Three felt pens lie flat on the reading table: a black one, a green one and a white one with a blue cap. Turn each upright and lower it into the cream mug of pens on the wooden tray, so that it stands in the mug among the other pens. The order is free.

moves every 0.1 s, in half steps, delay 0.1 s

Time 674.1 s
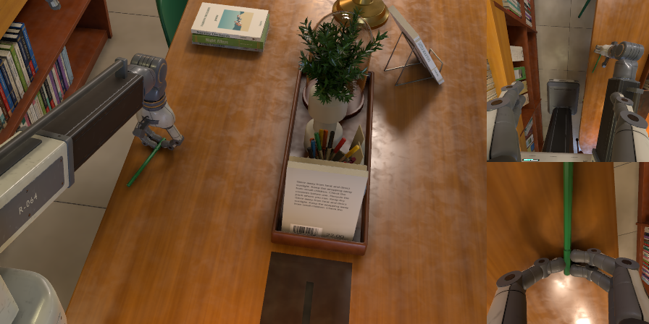C549 R458777501501600503407500538005t500488629i512511629m488509630e449708476 L401665489499600500599501484126t500575645i512426647m488426647e389613469

R501494498
R504486495502500496500
R513468490504502491500t500503499i500498500m500497499
R522448484508504482500
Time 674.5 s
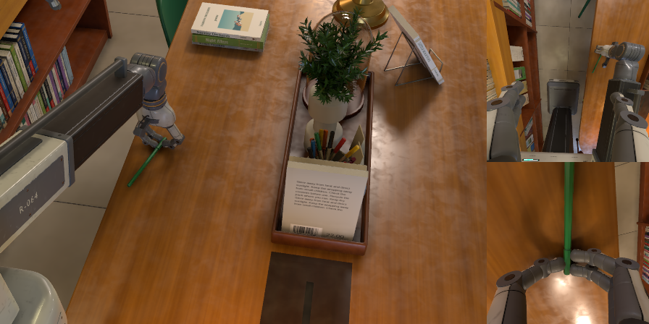C549 R459774500504600504408502538005t500488629i512511630m488509631e448706475 L401665489499600500599501484126t500575645i512426647m488426647e389613469

R536432479513506471500
R547420473517510462500i500497499
R557414466519512456500
R562414464520514454500
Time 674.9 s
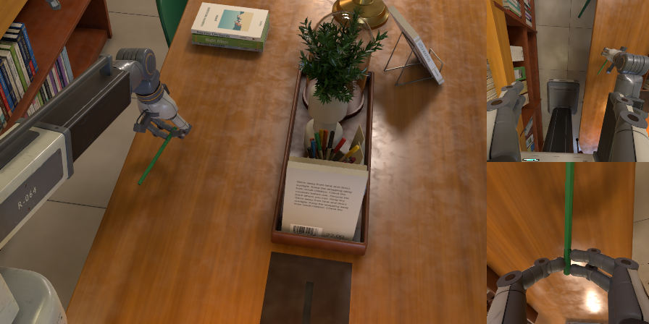C549 R469759495530594514413520545005t500488629i512511630m488509631e443695463 L401665489499600500599501484126t500575645i512426647m488426647e389613469

R564416465522514455500
R565416465522516455500
R565416465521516457500
R565416465521514457500
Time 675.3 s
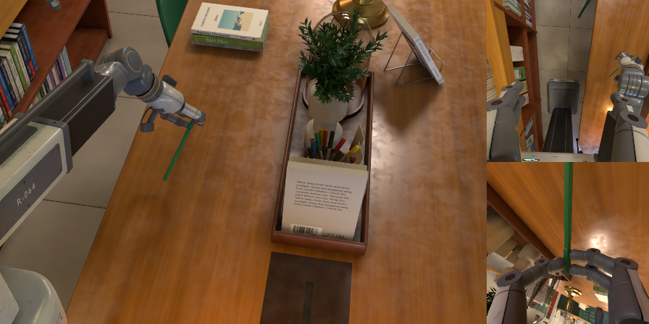C549 R484741488559577522429538559005t500488629i512510630m488509631e440688451 L401665489499600500599501484126t500575645i512426647m488426647e389613469

R567416466519512456500
R567416466519512456500
R565416465519512456500
R564416465519510456500
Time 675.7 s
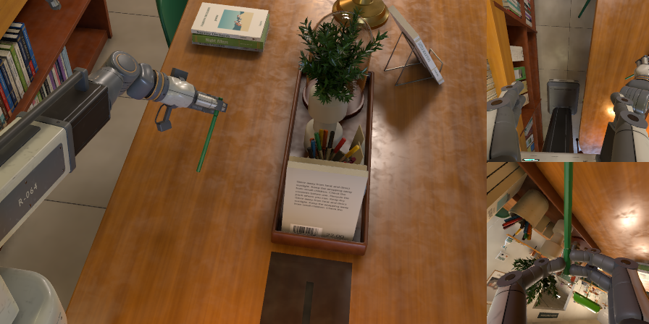C549 R499723481582552525448548571005t500488629i512510630m488509631e441686442 L401665489499600500599501484126t500575645i512426647m488426647e389613469

R565416465520510454500
R565418465522512455500
R568422464523514453500
R570426465524514451500
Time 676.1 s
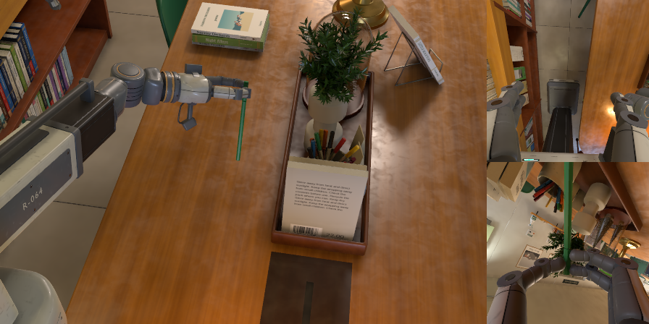C549 R514705474595519523470549582005t500488629i512510630m488509631e445688437 L401665489499600500599501484126t500575645i512426647m488426647e389613469

R574438467528514451500
R576452470533516451500
R575470474533516455500
R566488479530512461500
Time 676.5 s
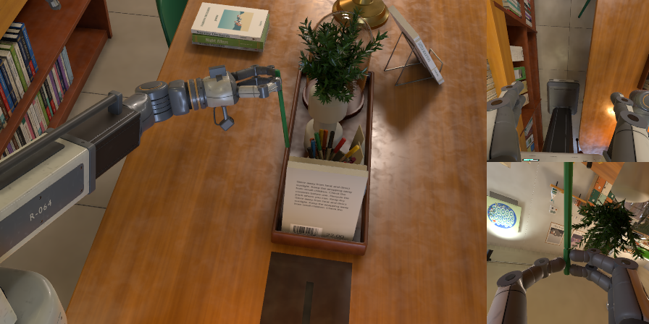C549 R529694468598482512495536593005t500488629i512510630m488509631e458698439 L401665489499600500599501484126t500575645i512426647m488426647e389613469

R550498485524508471500
R536502492514504482500
R520502494506502492500
R509500495503502497500
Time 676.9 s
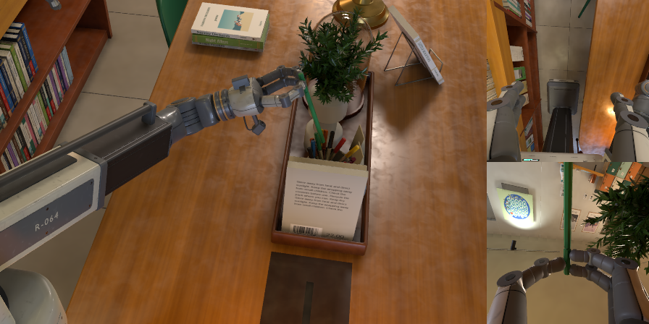C549 R538694465594467506503525597005t500488629i512510630m488509631e467706442 L401665489499600500599501484126t500575645i512426647m488426647e389613469

hold
hold
hold
R496498494499510497500
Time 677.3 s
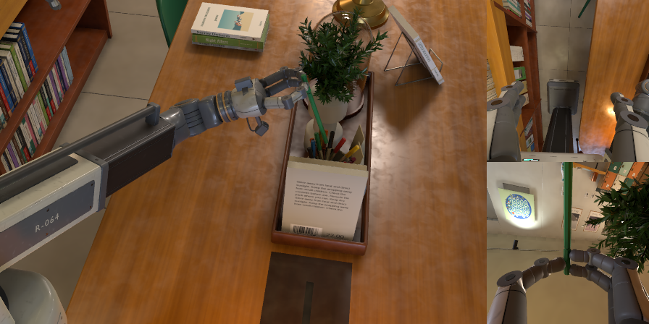C549 R538695465594466505504524597005t500488629i512510630m488509631e468707442 L401665489499600500599501484126t500575645i512426647m488426647e389613469

R496504489501518494500
R497520492502514496500
R498534495
R497544497
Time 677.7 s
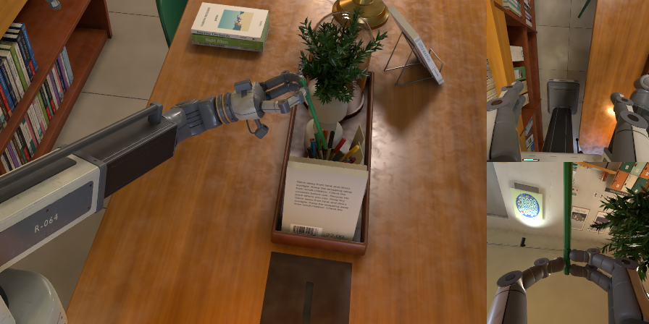C549 R538699464593464497513524596005t500488629i512510630m488509631e468712446 L401665489499600500599501484126t500575645i512426647m488426647e389613469

R499550497
R499552497
R499548497500498500500
R499546497
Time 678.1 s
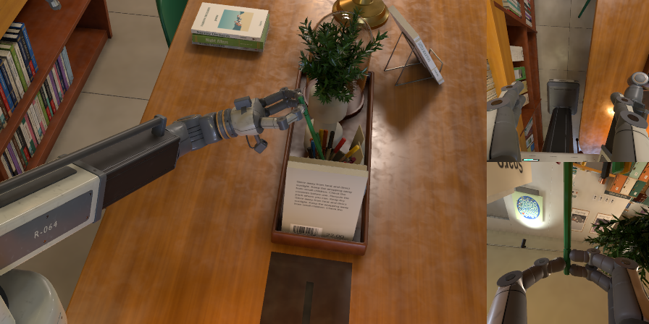C549 R538710464593464497512524596005t500488629i512510630m488509631e468721446 L401665489499600500599501484126t500575645i512426647m488426647e389613469

R499542497
R498540499
R498538499
R501536498
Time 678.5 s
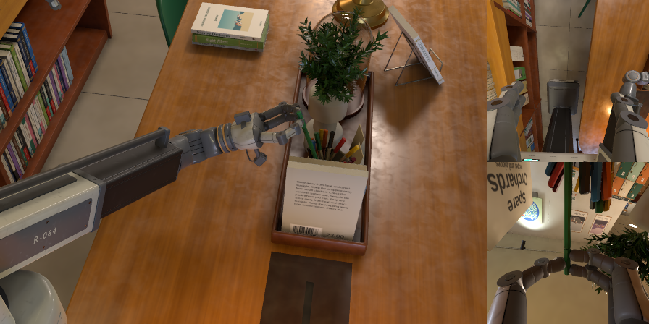C549 R538718464593464498512524596005t500488629i512510630m488509631e469728446 L401665489499600500599501484126t500575645i512426647m488426647e389613469

R502532496
R503522497
R503514497
hold
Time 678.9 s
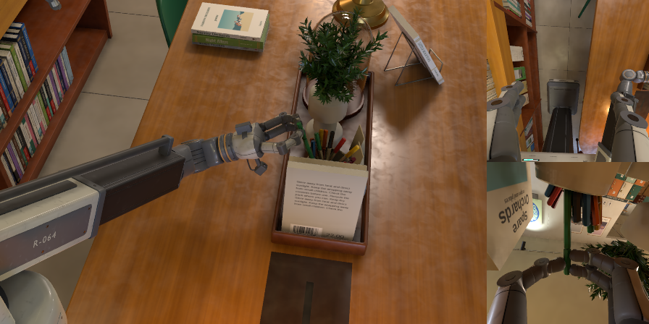C549 R539725464593464498512524596005t500488629i512510630m488509631e470735446 L401665489499600500599501484126t500575645i512426647m488426647e389613469

hold
hold
R499498497
R501502498499500502500
R503506499
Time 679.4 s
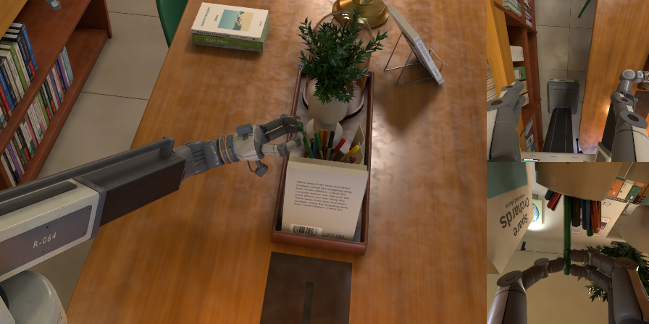C549 R539726464593465498511524596005t500488629i512510630m488509631e470735446 L401665489499600500599501484126t500575645i512426647m488426647e389613469

R505506498501500503500
R505506498
R503506497501500503500
R503506499
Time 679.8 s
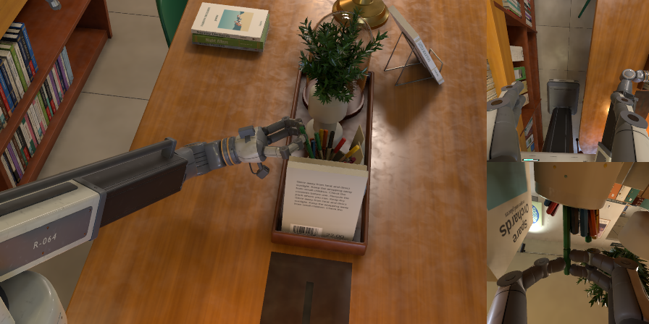C549 R540728463594466498511524596005t500488629i512510630m488509631e471736446 L401665489499600500599501484126t500575645i512426647m488426647e389613469

R503504497501500503500
R503504497500500504500
R503504497500500504500
R503504499
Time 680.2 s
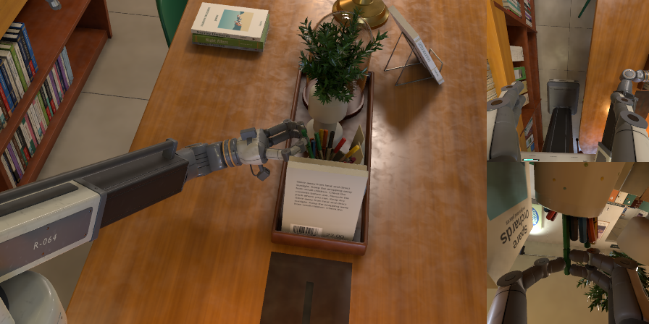C549 R541730463595468498511524596004t500488629i512510630m488509631e471736446 L401665489499600500599501484126t500575645i512426647m488426647e389613469

R503504499501502503500
R503506497502502505500
R503506499
R503506499501500503500
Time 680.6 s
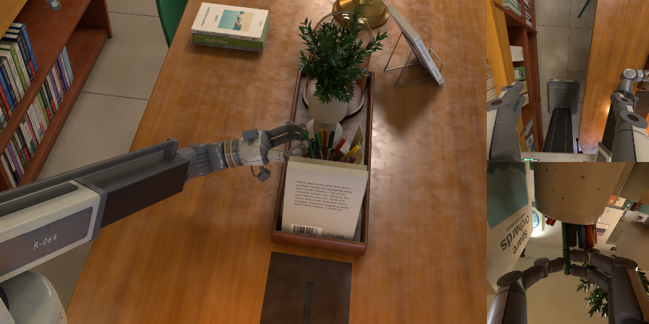C549 R542732463596471497511524597004t500488629i512510630m488509631e471737447 L401665489499600500599501484126t500575645i512426647m488426647e389613469

R503502499501500503500
hold
R499498497
Rt500502499m500496497
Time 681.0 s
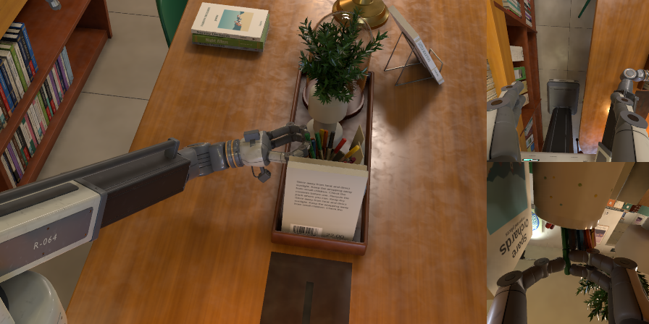C549 R543733463596472496510524597004t500488629i512509630m488509631e472737447 L401665489499600500599501484126t500575645i512426647m488426647e389613469

Ri500499499m500496498
Rt500501500m500498499
R498494499t500500499i500501500m500500501
Rt500498500i500502500m500502500
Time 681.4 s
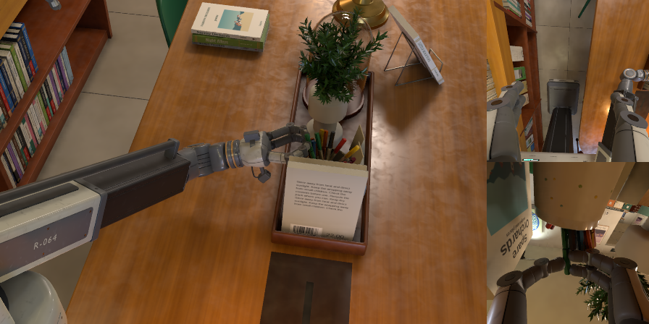C549 R543733463596472496510524597005t500488630i512509630m488510631e472737447 L401665489499600500599501484126t500575645i512426647m488426647e389613469

Rt500497500i500504501m500503500
Rt500496500i500505500m500504499
Ri500504500m500505500
Ri500503500m500504500
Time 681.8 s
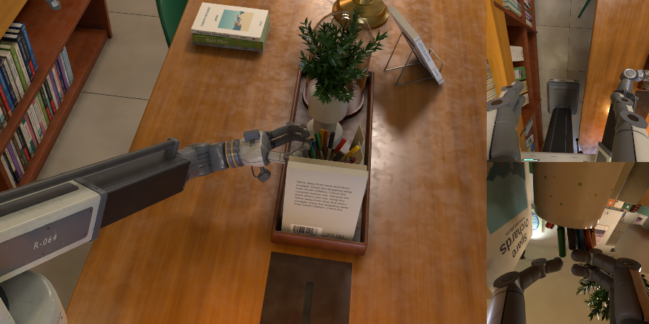C549 R543733463596472496510524597013t500484629i512514630m488514631e472737447 L401665489499600500599501484126t500575645i512426647m488426647e389613469

hold
R496496498
hold
R492492499
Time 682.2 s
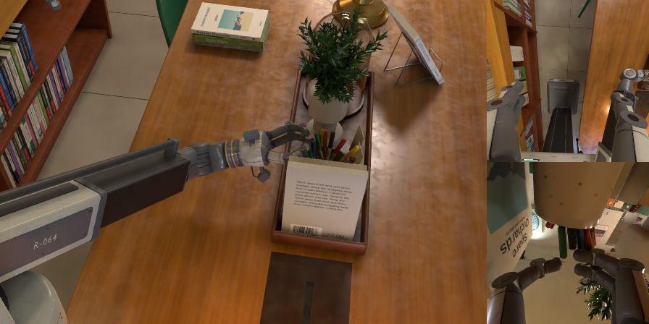C549 R542732463596472496510524597015t500483629i512515630m488516631e471737447 L401665489499600500599501484126t500575645i512426647m488426647e389613469

R487486501
R475476502
R462468503
R447456505
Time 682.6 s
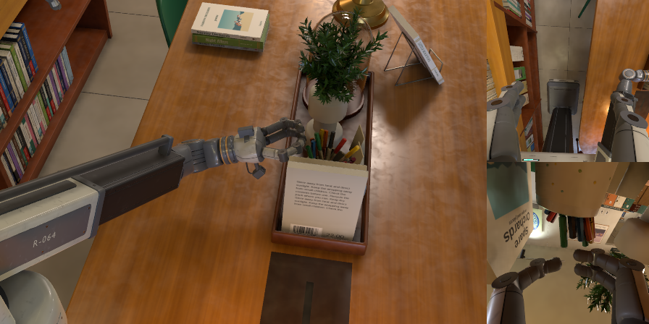C549 R537729464596472496510524597015t500483629i512515630m488516631e467733447 L401665489499600500599501484126t500575645i512426647m488426647e389613469

R437446509
R440444508
R447450507
R459462504
